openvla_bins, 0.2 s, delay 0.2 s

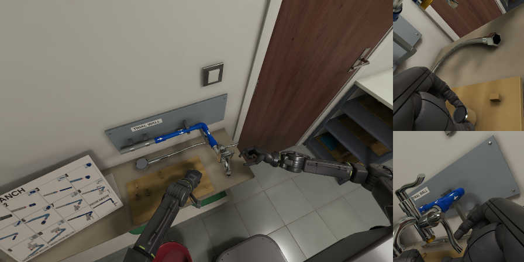R 199 121 752, -90 44 -1, -41 -83 38, 16, tips 12 20 104, 13 59 105, 5 37 62, -8 34 56, -18 33 50. L 5 233 818, 10 47 88, -46 80 -38, 11, tips 13 -23 105, 12 -57 105, 6 -37 55, -8 -34 49, -18 -33 44. Base. Camera 826, -2 -59 -81

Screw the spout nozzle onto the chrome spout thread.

128 128 128 128 128 128 48 128 128 128 128 128 128 128 128 128 128 128 128 128 128 128 129 130 119 147 109 149 0 128 128 128 128 128 128 128 128 128 128 128 128 128 128 128 128 128 128
